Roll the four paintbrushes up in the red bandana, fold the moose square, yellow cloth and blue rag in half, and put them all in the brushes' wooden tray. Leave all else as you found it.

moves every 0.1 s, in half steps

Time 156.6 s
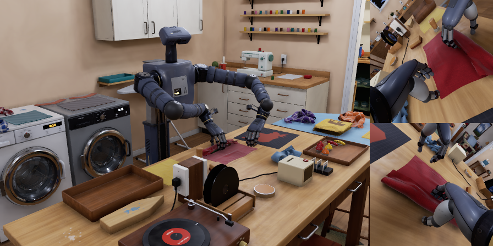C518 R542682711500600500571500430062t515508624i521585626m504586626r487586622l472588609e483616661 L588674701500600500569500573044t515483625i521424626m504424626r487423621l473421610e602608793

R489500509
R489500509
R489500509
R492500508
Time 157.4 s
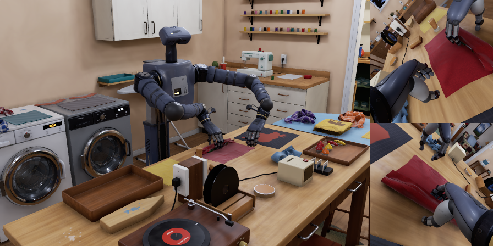C518 R539682714500600500571500430062t515508624i521585626m504586626r487586622l472588609e484617661 L589674701500600500569500573044t515483625i521424626m504424626r487423621l473421610e602608793

R500492500t500502500m500497500r500498500l500497500
R502484498t500505500i500491500m500495500r500495500l500495500
R504476494m500495500l500495500 L498500502
R506470492500498500500t500505500i500497500m500495500r500495500l500496500 L498500504
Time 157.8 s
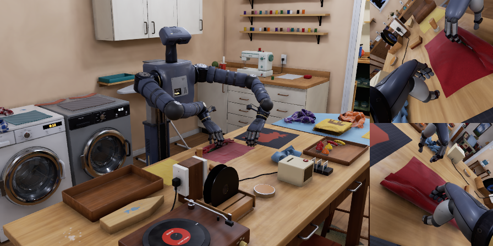C518 R539679713500600500571500430053t515512624i521578626m504581626r488582622l472583609e484616661 L588674701500600500569500573044t515483625i521424626m504424626r487423621l473421610e602608793

R509464486500494500500t500504500i500498500m500495500r500495500l500496500e493468486 L498500504
R509462478500488500500t500504500e483460479 L498500504
R510468468500478500500t500505499i500495499m500498499 L498502504
R510480460500470500500t500501500i500499500m500499500 L498502504
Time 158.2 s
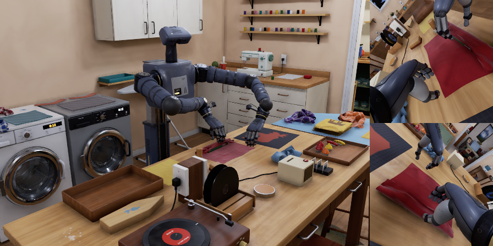C518 R541671709500600500578500438044t515517624i521576626m504576625r488577622l472579609e480608657 L588675702500600500569500573044t515483625i521424626m504424626r487423621l473421610e602608794

R508490456500468500500 L498502504
R506498458500466500500
R506500462500466500500 L498500502
R504500462500466500500e453474481 L498500502
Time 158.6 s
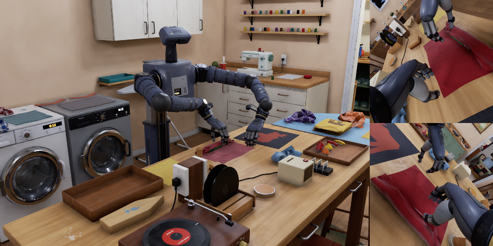C518 R543670700500600500592500460044t515517624i521576626m504576626r488577622l472579609e468603650 L588675703500600500569500573044t515483625i521424626m504424626r487423621l473421610e602608794

R502500462500466500500e455472484
R502500462502468500500e457476484 L500502502e500496500
R502500464502468500500e458478492 L498500502e502492500
R502498464500466498500e466478492 L498500502
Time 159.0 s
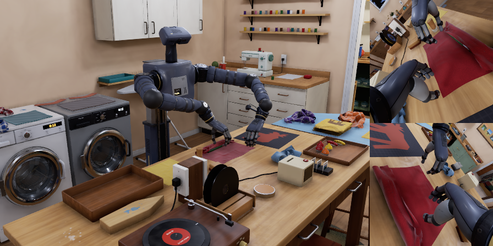C518 R544670691500600500599500485044t515517624i521576626m504576626r488577622l472579609e459597647 L587675703500600500569500573044t515483625i521424626m504424626r487423621l473421610e602607794

R500500464500466500500e472474492
R502500466500466500500e482468497 L500502502e500500500
R502500466500466500500e492464500 L500502502e500502502
R502500466500468500500e498462502
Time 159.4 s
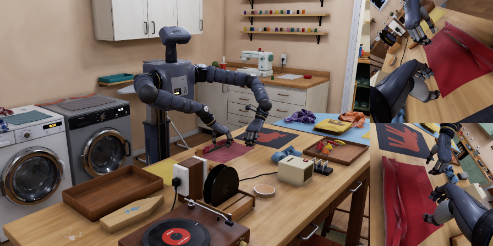C518 R544670685500600500600500508044t515517624i521576626m504576626r488577622l472579609e455590646 L587676703500600500569500573044t515483625i521424626m504424626r487423621l473421610e602607795

R502498466500468500500e500468502 L500500502
R502500466500466500500e502480502 L498502504
R504500466498466500500e500500500
R504500468498466500500e490530495 L498504502
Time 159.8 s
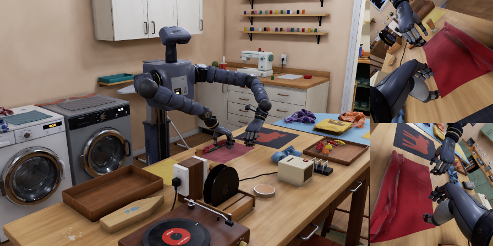C518 R545670676500600500594500535044t515517624i521576626m504576626r488577622l472579609e455586647 L587676704500600500569500573044t515483625i521424626m504424626r487423621l473421610e602607795

R504502470500466500500e490544495 L500502502
R502506470500466500500e498544498 L498504504
R504510472500466500500e506540500 L498506506
R505514474500468500500 L500504506502500500500
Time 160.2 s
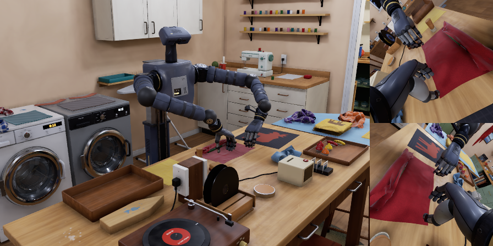C518 R546671669500600500582500558044t515517624i521576626m504576626r488577622l472579609e454596646 L587677705500600500569500573044t515483625i521424626m504424626r487423621l473421610e603608796

R505516478500470500500 L500504504
R503522480498474502500 L498506504
R501530486498484502500 L496512504500500498500e498496498
R500532494500492500500 L498516502
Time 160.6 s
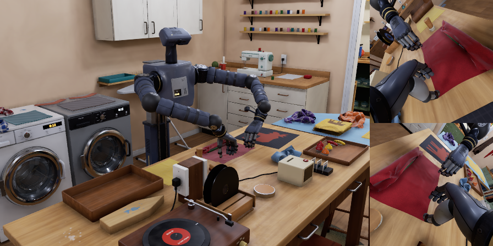C518 R547676665499600499570501572044t515517624i521576626m504576626r488577622l472579609e458602647 L586678705501600501569499573044t515483625i521424626m504424626r487423621l473421610e602608796

R500530498 L500520500
R500528500 L500520502
R500520500 L500514500
R500512500 L500510500
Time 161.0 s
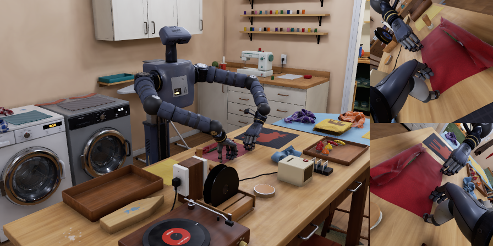C518 R547682665499600500569501573044t515517624i521576626m504576626r488577622l472579609e459606648 L586682705501600501569499573044t515483625i521424626m504425625r487423621l473421610e602610795

R500506500 Lm500499500
Ri500500499 L500506500
Rm500501500 Lm500498500
Li500499500
Rt500504500i500496500m500496500r500495500l500496500 Lt500495500i500504500m500504500r500504500l500503500
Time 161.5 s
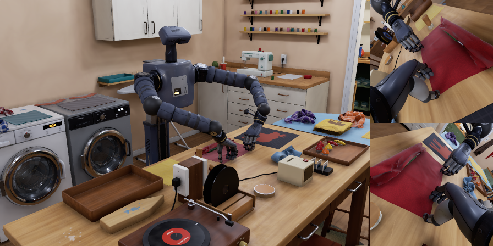C518 R547682665500600500569500573044t515517624i521576625m504576625r488577622l472579609e460606648 L586682705501600500569499573044t515483625i521424625m504424625r487423621l473421610e602610795

R502506502498500502500t500505500 L498506498t500494500i500505500r500505500
R506506506t500505500m500495500r500495500l500495500 L494506496i500505500m500505500r500505500l500503500
R506506506t500505500i500496500m500496500r500495500l500495500 L494508496t500495500i500505500m500505500r500505500l500503500
R506506506t500505500i500496501m500496501r500495500l500495500 L494506496t500495500i500505500m500505500r500505500l500503500
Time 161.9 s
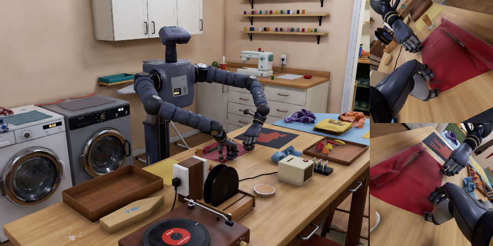C518 R548682666499600499569501573034t515521625i521570625m504570625r488570622l472573609e461606649 L585682704501600500569499573033t515477625i521430625m504430625r487429621l472425610e602610795

R506506506t500505500m500496501r500495500l500495500 L494506496t500495499i500505500m500505500r500505500l500504500
R504506506t500505500i500496500m500496500r500495500l500495500 L494506494502500500500t500494499i500505500m500505500r500505500l500504500
R504506504t500505500i500495500m500495500r500495500l500495500 L496506494i500505500m500505500r500505500l500504500
R504506506t500505500i500496500m500495500r500494500l500495500 L496506496i500504500m500504500r500505500l500505500
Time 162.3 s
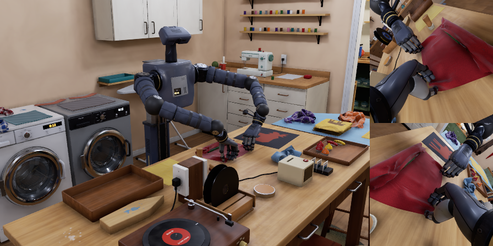C518 R549682667499600499569501573023t515526625i521564625m504564625r488564622l472567609e462606649 L584682703501600501569499573019t515471624i521437625m504437625r487436621l472430610e601610793

R506506506t500506499i500496500m500496500r500494500l500494500 L496506496t500497500i500504500m500504500r500505500l500505500
R506506506t500506500i500495500m500495500r500494500l500494500 L496506496i500504500m500504500r500505500l500506500
R506506506t500505500m500496500r500494500l501494500 L496506496t500497500i500503500m500504500r500505500l500506500
R504506506t500505500i500496500m500496500r500494500l501494500 L496506496t499497500i500503500m500504500r500505500l500506500
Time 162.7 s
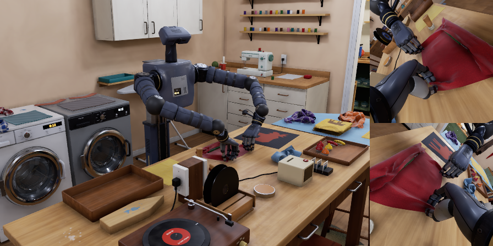C518 R550682668499600498569502573011t515532625i521557625m504558625r488556622l472559609e463606649 L583683702501600501569499573011t516468624i521443625m504442625r487442622l472437610e601611792

R504506504t500506499i500496500m500496500r500494500l500494500 L496506496t499497501i500503501m500504501r500505500l500506500
R504506504t500506499i500496500m500496500r500494500l500494500 Lt500496501i500503501m500504501r500505500l500506500
Rt500505500i500496500m500496500r500495499l500494500 Lt500495500i500504500m500504500r500505500l500506500
Rt500504500i500496500m500496500 Lt500492499i500505500m500505500r500505500l501506499
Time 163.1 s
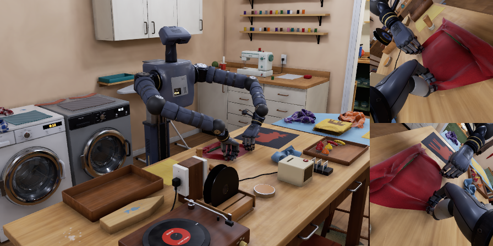C518 R551682669499600498569502573001t515537624i521553625m504553625r487549622l472553610e464606649 L583682702501600501569498573005t515466625i521446626m504447626r487448622l472444610e601611791

Rt500504500i500496500m500496500 Lt500491499i500505499m500505500r500504500l501506499
Rt500506500i500495499m500495500r500499500 Li500505499m500505500
Lt500493500l500502500
Rt501508498i500494498m500497499 Lt501482494i499509497m500505498
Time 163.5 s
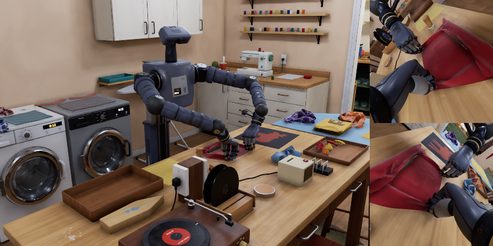C518 R551682669499600499569501573000t515538626i521551626m504550626r487547621l472549609e463606649 L582682701501600501569499573000t515463626i521450625m504451626r487453622l473451609e601611791

Rt502522491i499487495m500493496 Lt503468486i498517493m501508495
R498504498t504534483i497481491m501490494 L500506502t505460478i497522489m501511493
R494494502502500500500t505538480i496479490m501489494 L496496506500500502500t505460479
R490484505502500498500 L489486511498500502500
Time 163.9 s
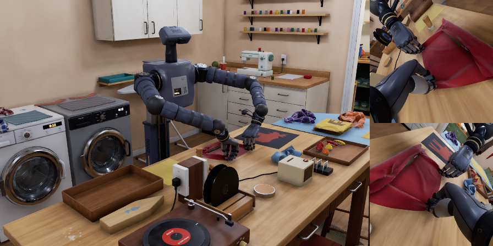C518 R550682669499600499569501573000t514541625i523549625m503549626r487547621l472549609e463606649 L582682702501600501569499573000t516461626i522450626m508450626r487453622l472451609e601610792

R483478515500500496500 L483478517496500500500
R479480521496500494500 L477480523494500496500
R479488519494500494500m503490495e476478493 L479488521494500496500e507480524
R483496513496500496500 L485494515496500496500e505482516
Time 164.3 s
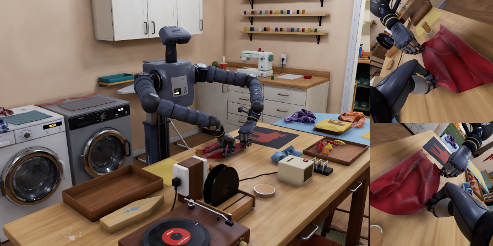C518 R546678673503600497569500573000t514542624i522549625m502548625r487547621l472549609e457602647 L578678706503600497569500573000t516461626i522450626m508450626r487453622l472451609e603607798

R494498508 Le502494508
Rt506536481
hold
Ri496479489
